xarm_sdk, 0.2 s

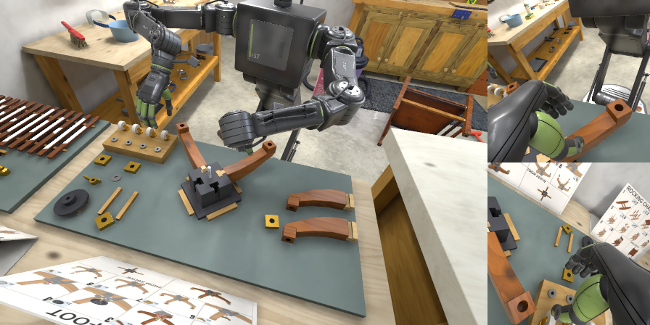R 498 -172 941, -1 1 -100, 100 6 -1, 60, tips 15 9 124, 21 84 125, 4 84 126, -12 85 122, -28 86 109. L 452 110 931, -35 17 -92, 58 81 -7, 44, tips 15 -17 124, 21 -77 125, 4 -76 126, -12 -77 122, -27 -78 109. Base. Camera 918 325 1385, -63 -29 -72, -48 87 7
right.set_servo_cartesian([498.2, -172.2, 940.9, -179.3, -0.6, 93.7])
right.set_gripper_position(527)
right.move_thumb(14.7, 9.3, 124.4)
right.move_index(20.8, 84.0, 125.4)
right.move_middle(4.1, 83.6, 125.6)
right.move_ring(-12.4, 84.7, 122.0)
right.move_little(-27.9, 86.4, 109.4)
left.set_servo_cartesian([451.9, 109.9, 931.2, -175.8, -22.4, 142.5])
left.set_gripper_position(391)
left.move_thumb(15.2, -17.2, 124.1)
left.move_index(20.9, -76.6, 125.5)
left.move_middle(3.8, -76.2, 125.6)
left.move_ring(-12.0, -76.9, 121.9)
left.move_little(-27.4, -78.3, 108.7)
base.move(0.0, 0.0, 0.0)

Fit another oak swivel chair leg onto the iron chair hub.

right.set_servo_cartesian([498.2, -172.3, 940.9, -179.3, -0.7, 93.7])
right.set_gripper_position(532)
right.move_thumb(14.6, 9.3, 124.5)
right.move_index(20.8, 84.2, 125.4)
right.move_middle(4.2, 84.4, 125.7)
right.move_ring(-12.4, 84.9, 122.1)
right.move_little(-28.1, 87.0, 108.7)
left.set_servo_cartesian([452.0, 110.0, 931.3, -175.8, -22.4, 142.5])
left.set_gripper_position(394)
left.move_thumb(15.0, -17.2, 124.0)
left.move_index(20.9, -76.4, 125.5)
left.move_middle(3.7, -76.2, 125.6)
left.move_ring(-12.0, -77.8, 121.8)
left.move_little(-27.3, -78.1, 108.5)
base.move(0.0, -1.0, 0.4)
